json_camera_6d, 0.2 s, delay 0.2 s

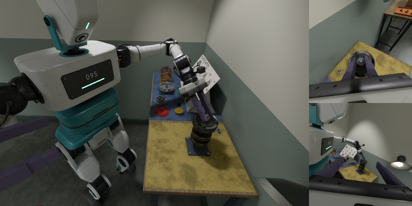R -232 72 306, 76 -33 56, 65 35 -67, 128. L 232 60 628, 43 90 3, -76 38 -52, 31. Base. Camera 649, 1 -79 -61
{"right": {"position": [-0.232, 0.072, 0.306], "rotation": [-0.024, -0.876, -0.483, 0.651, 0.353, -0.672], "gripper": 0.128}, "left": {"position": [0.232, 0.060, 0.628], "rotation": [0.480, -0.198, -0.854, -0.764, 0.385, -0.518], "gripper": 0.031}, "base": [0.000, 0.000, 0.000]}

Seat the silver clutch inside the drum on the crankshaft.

{"right": {"position": [-0.232, 0.072, 0.306], "rotation": [-0.024, -0.876, -0.482, 0.651, 0.353, -0.673], "gripper": 0.128}, "left": {"position": [0.232, 0.060, 0.627], "rotation": [0.479, -0.201, -0.855, -0.764, 0.385, -0.518], "gripper": 0.061}, "base": [0.000, 0.000, 0.000]}
